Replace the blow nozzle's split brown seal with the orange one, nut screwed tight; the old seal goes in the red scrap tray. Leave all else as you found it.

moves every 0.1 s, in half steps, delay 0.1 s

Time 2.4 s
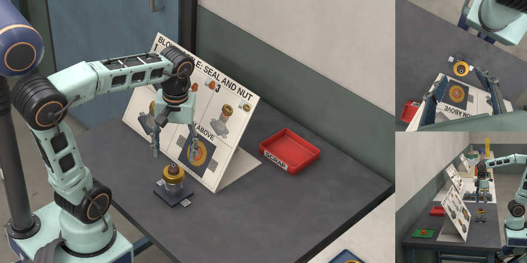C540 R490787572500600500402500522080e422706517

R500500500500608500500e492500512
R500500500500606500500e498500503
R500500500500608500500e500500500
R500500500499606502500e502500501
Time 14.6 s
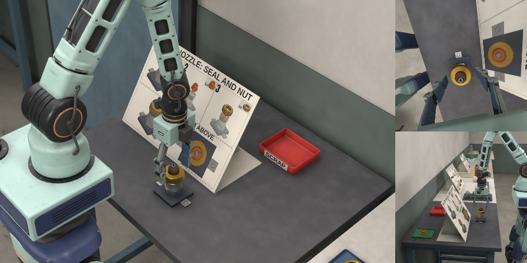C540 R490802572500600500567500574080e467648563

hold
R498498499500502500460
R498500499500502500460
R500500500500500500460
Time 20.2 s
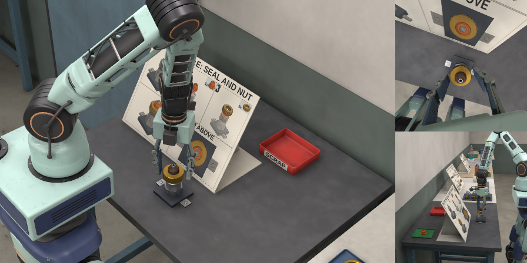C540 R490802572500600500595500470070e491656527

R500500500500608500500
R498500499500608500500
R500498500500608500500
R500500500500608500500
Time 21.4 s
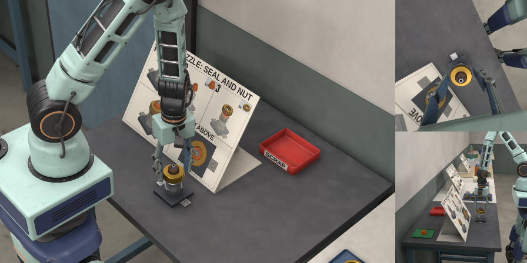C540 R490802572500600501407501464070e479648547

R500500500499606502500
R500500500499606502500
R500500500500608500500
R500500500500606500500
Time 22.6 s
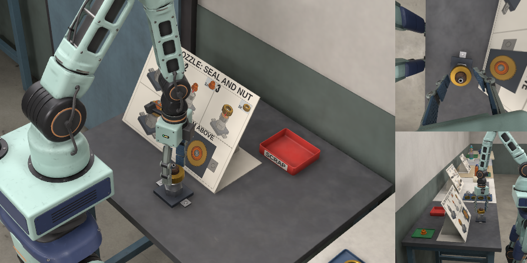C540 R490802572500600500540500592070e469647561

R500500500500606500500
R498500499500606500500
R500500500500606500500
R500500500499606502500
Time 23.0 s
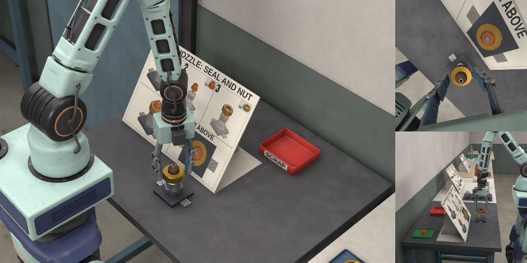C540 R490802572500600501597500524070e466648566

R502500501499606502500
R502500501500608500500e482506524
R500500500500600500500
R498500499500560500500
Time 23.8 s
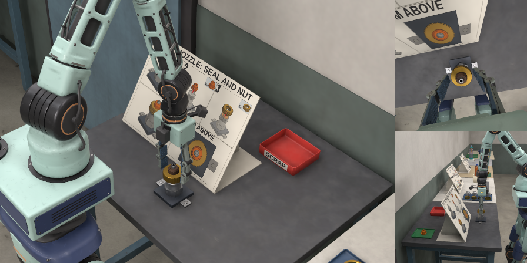C540 R490802572500600501574501432070e460649574

R500500500500500500460
R500500500500500500460
R500500500500500500490
R500500500500500500490
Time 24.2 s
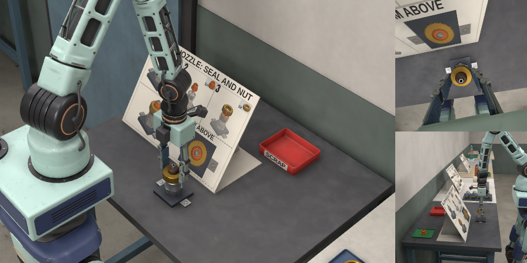C540 R490802572500600501574500432056e460649574

R500500500500492500490
R500500500500454500500
R500500500500414500500
R500500500500396500500
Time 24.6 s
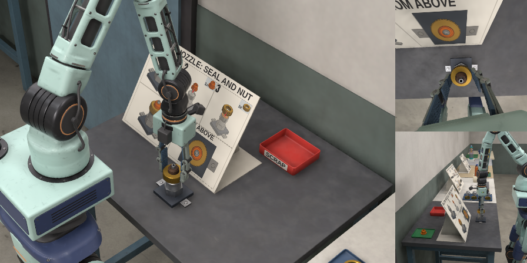C540 R490802572500600501583500444056e461649573

R500500500501392498500
R500500500501392498500
R500500500501394498500
R501500498501392498500
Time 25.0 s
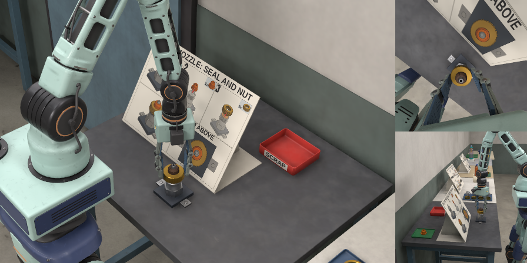C540 R490802572500600500595500530056e465648567

R501500498501392498500
R501500498501394498500
R503500499501392498500
R503500499503392499500
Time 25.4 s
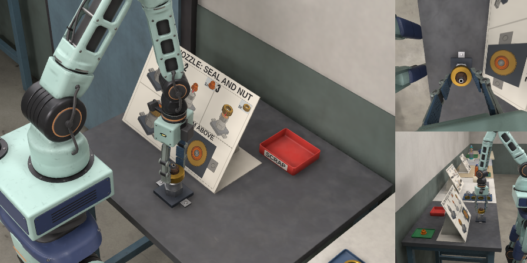C540 R490802572500600500543500590056e468647563

R503500499503394499500
R503500499503394499500
R503500499503394499500
R502500501503394499500
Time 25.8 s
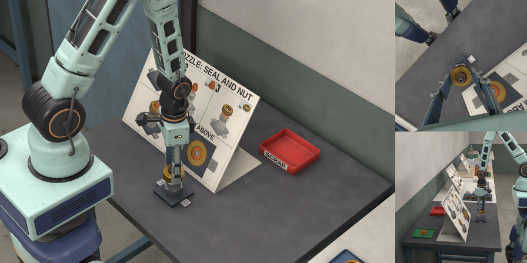C540 R490802572500600499473500596056e471647559

R502500501503394499500
R502500501503394499500
R502500501502392501500
R502500501502394501500
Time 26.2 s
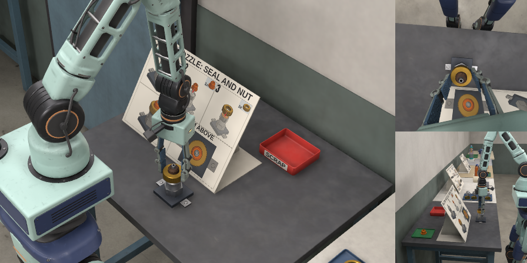C540 R490802571501600500407501537056e473647555

R502500501502394501500e529506461
R502500501502394501500
R501500503501392503500
R501500503501394503500
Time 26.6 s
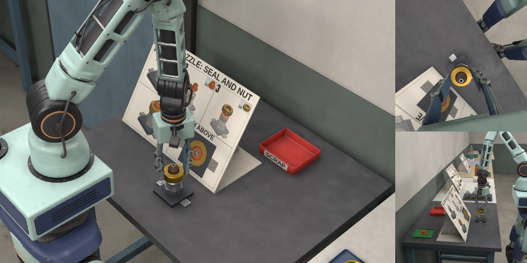C540 R490802571501600500409501458056e477648548

R499500502501392503500
R499500502501394503500
R499500502499394502500
R499500502500394500500
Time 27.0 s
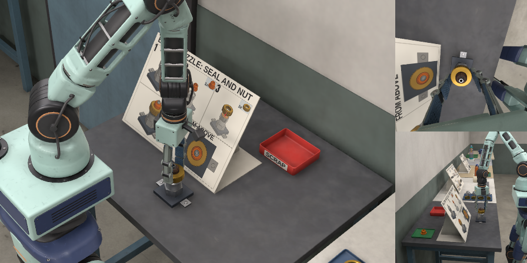C540 R490802572500600501469501405056e482650540

R500500500500392500500
R500500500500392500500
R498500499500394500500
R498500499500394500500
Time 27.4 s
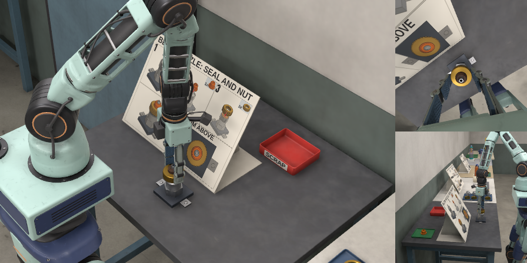C540 R490802572500600501548500412056e487653533

R498500499500392500500
R498500499500392500500
R499500497500400500500
R501500498500438500500
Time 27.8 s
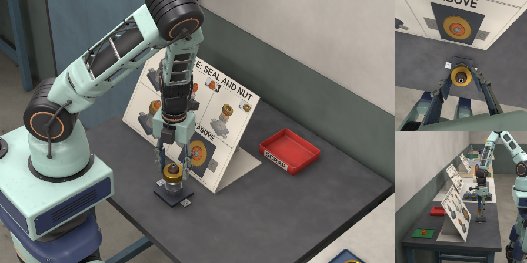C540 R490802572500600500597500475056e491656527

R501500498500478500500
hold
hold
R501502498500502500515
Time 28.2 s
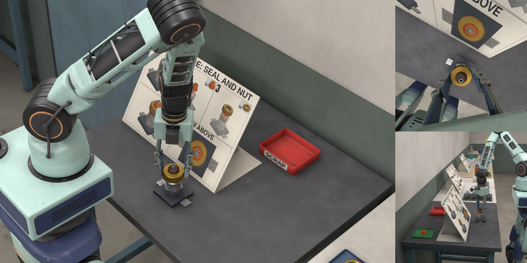C540 R490802572500600500600500493056e492657525

R501502498500502500514
hold
hold
R498498499500508500500
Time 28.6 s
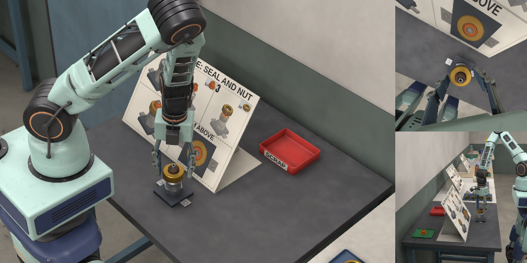C540 R490802572500600500600500493070e492657525

R498498499500546500500e494494506
R500500500500586500500
R501500503500604500500
R502500501500608500500
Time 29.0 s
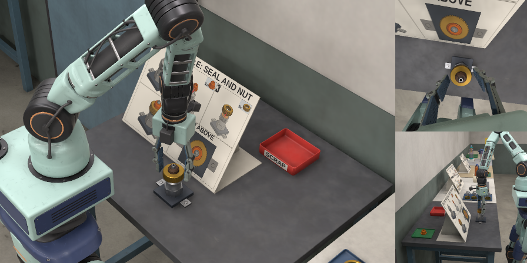C540 R490802572500600501587500451071e491656526

R500500500500608500500
R500500500500608500500
R500500500499606502500
R500500500499606502500e482490527
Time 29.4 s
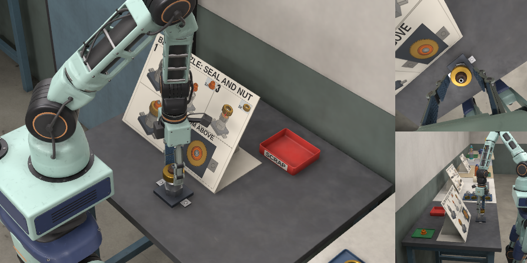C540 R490802572500600501523501403070e486652534

R500500500500608500500
R498500499498608499500
R500500500498608499500
R502500501500608500500
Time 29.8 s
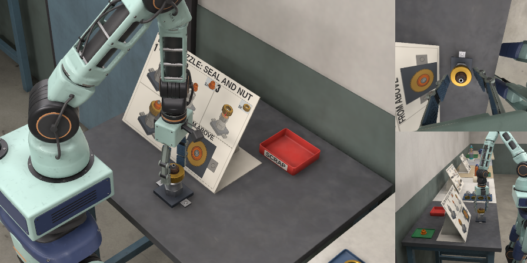C540 R490802572500600501445501416071e482650541

R500500500499608502500
R498500499499606502500
R500500500500606500500
R500500500500606500500
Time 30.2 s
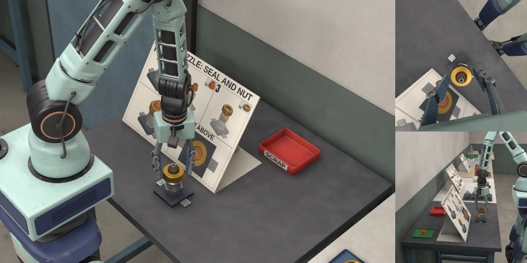C540 R490802572500600501401500483070e478648548

R500500500500606500500
R500500500500606500500
R500500500499608502500
R500500500499606502500
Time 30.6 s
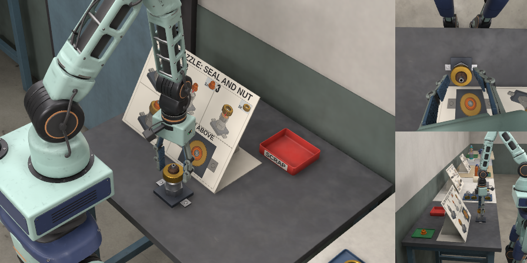C540 R490802572500600501414500552070e474647553

R500500500500606500500
R499500502500606500500
R500500500500608500500
R500500500500608500500
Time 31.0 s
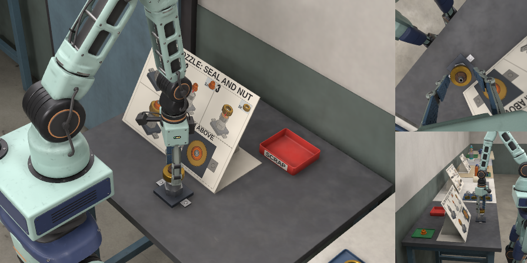C540 R490802572500600501489499599070e471647557

R500500500499608502500
R500500500499606502500
R500500500500606500500
R498500499500606500500e489500517
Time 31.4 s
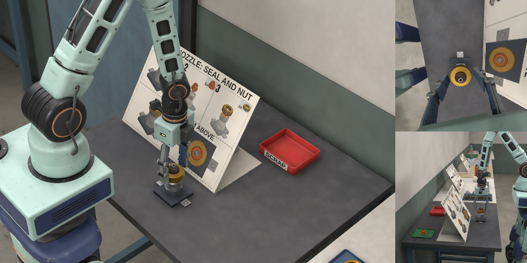C540 R490802572500600501565499576070e468647562

R500500500500606500500
R500500500499606502500
R499500502499608502500
R500500500500608500500
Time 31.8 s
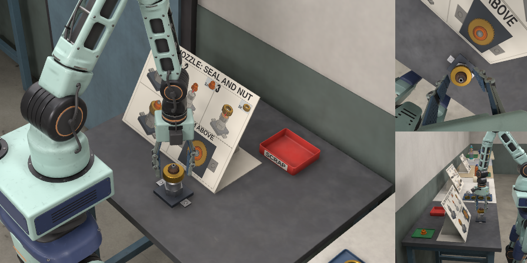C540 R490802572500600501599500515070e465648567

R502500501500606500500
R500500500500600500500
R500500500498562499500
hold
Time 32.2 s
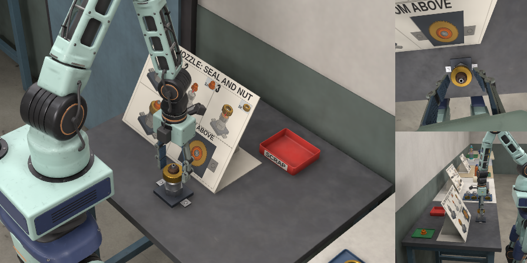C540 R490802572500600501576500435071e461649573

hold
R502500501500498500460
R502500501500500500460
R500500500500500500460
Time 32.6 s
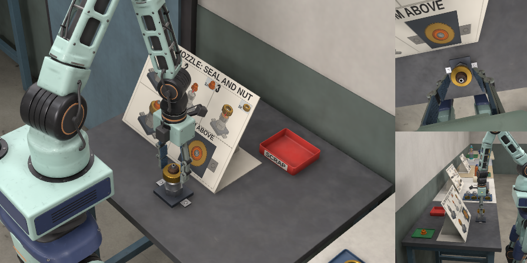C540 R490802572500600500574500433068e459649574

R500500500500500500460
R500500500500500500490
R500500500500500500490
R500500500500492500490
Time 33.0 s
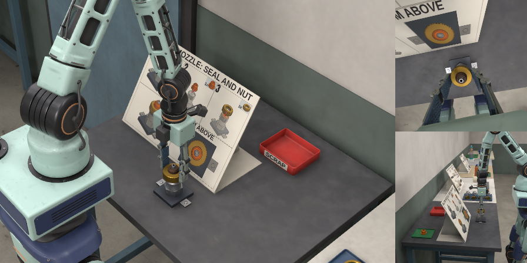C540 R490802572500600500574500432057e459649574

R498500499500454500500
R498500499500414500500
R498498499500396500500
R498498499500392500500
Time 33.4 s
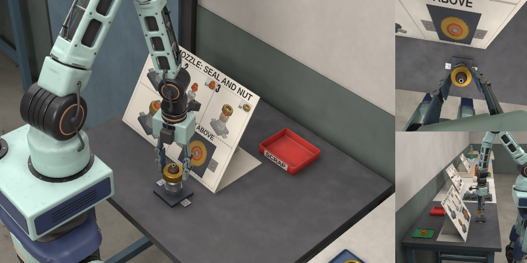C540 R490802572500600500595500470057e461649571

R501498498500392500500
R501498498500394500500
R501498498500394500500
R501498498501392498500
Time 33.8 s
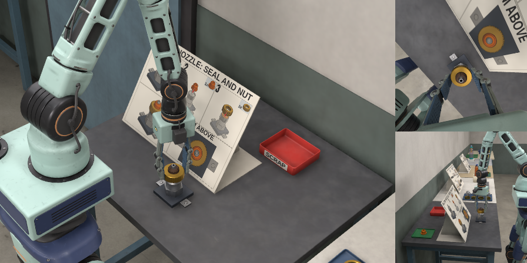C540 R490802572500600500587500549057e465647566

R501498498501392498500
R503498499502394501500
R503498499502392501500
R503498499501392498500
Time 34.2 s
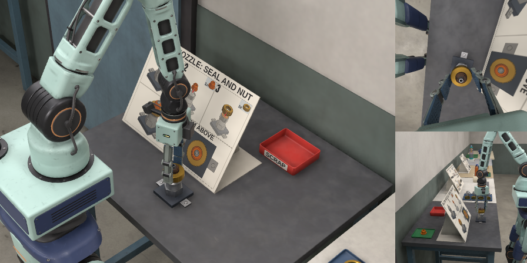C540 R490802572500600500524500597057e469647561

R503498499501394498500
R503498499503394499500
R504498501503392499500e520498467
R503498502503392499500
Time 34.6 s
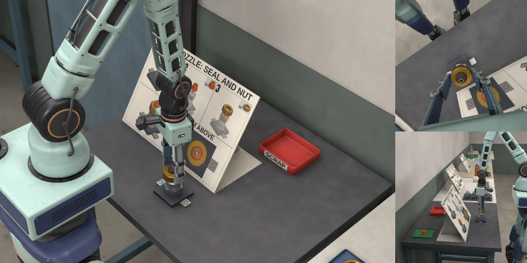C540 R490802571500600500446500584057e471647557

R503498502502392501500
R503498502502392501500
R503498502502394501500
R501498503502394501500
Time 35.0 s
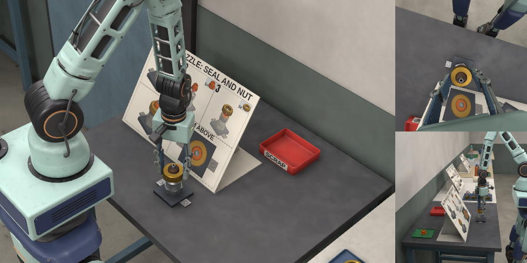C540 R490801571500600500401500517057e474647552

R501498503502392501500
R501498503502392501500
R501498503502392501500
R499498502502394501500
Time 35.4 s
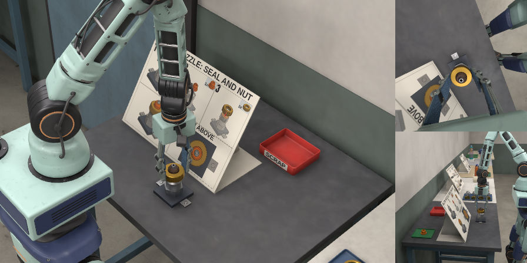C540 R490801571500600500420501440057e478648546

R499498502500394500500
R499498502500392500500
R499498502500392500500
R497498501500392500500e526516455
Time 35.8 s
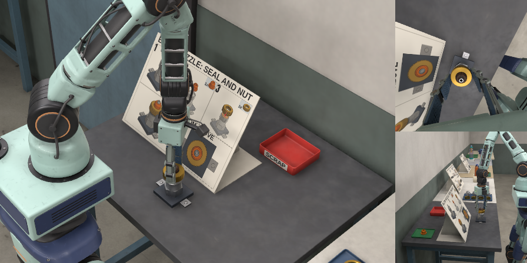C540 R490801572500600500489500401057e483650539

R497498501500392500500
R498498499500392500500
R498498499499392502500
R498498499499392502500
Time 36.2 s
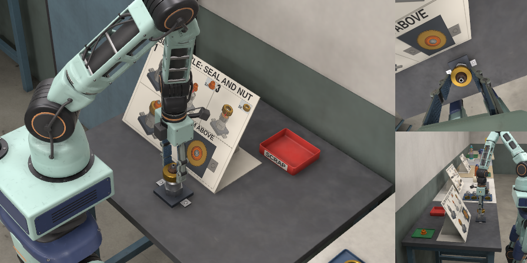C540 R490801572501600501557500418057e488653530

R498498499500392500500
R499498497502400501500
R499498497502440501500
R501500498500480500500
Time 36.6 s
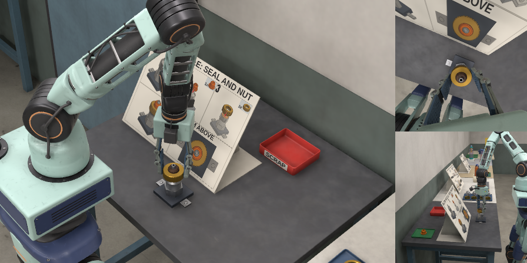C540 R490801572500600501599500483057e491657524

hold
hold
R499496497
R499492497
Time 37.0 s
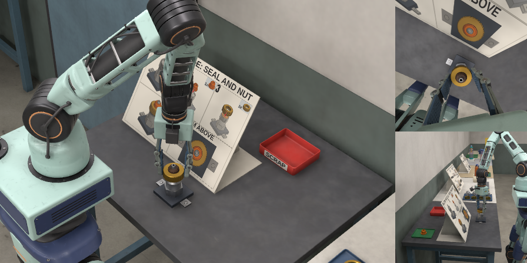C540 R490801572500600501600500492057e492657523

hold
R501498498500500500500
hold
hold
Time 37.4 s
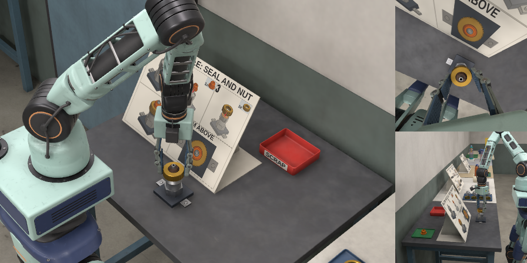C540 R490800572500600501600500493057e491657523

R500486500
R500472500
R498454499e474478468
R503442495500502500500e472482445
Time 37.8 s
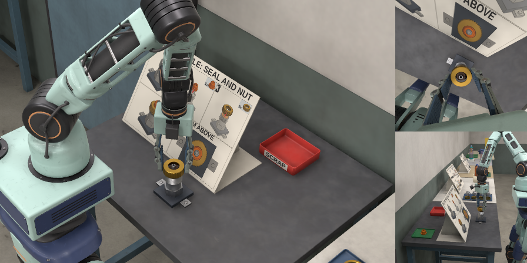C540 R490796572500600501600500492057e489655521

R526454479500514500500e481498432
R551476460499526502500e497516423
R565496450501532503500e506528427
R570506446500536500500e504522445
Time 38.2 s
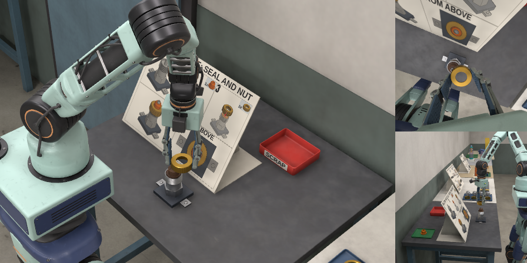C540 R497788566500600500598500480057e485654508

R571516444498536499500
R567528447498534499500
R550556459498526499500
R531582475499516497500
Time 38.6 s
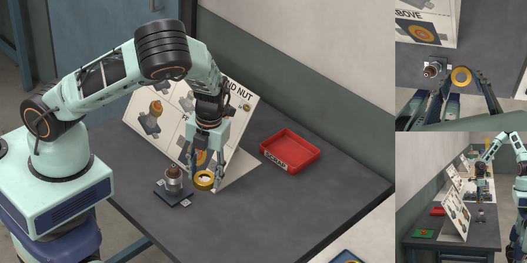C540 R512793554499600500589501455057e487660497

R516598491499508497500
R504598498e556564524
R499576502
R499550502
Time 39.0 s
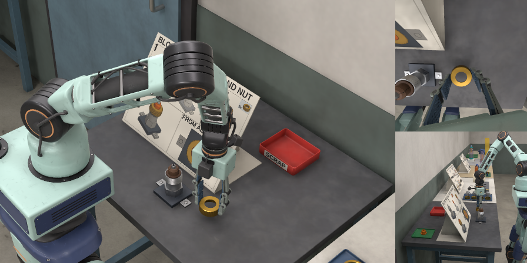C540 R515814551499600500587500450057e498672500

R499528502
R497514501
R500504500
hold
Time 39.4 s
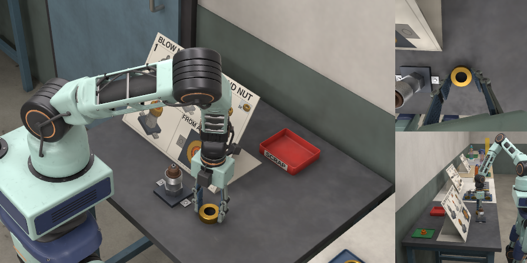C540 R515819552500600500587500451057e502677503

hold
R498504499500500500523
hold
hold
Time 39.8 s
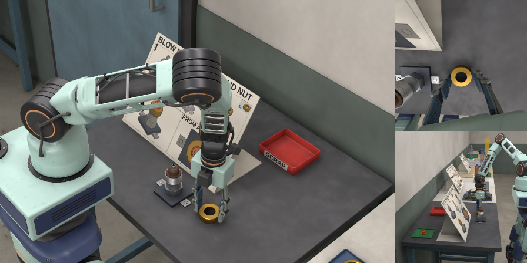C540 R515820551500600500587500450061e502677502

hold
hold
hold
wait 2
R500484500
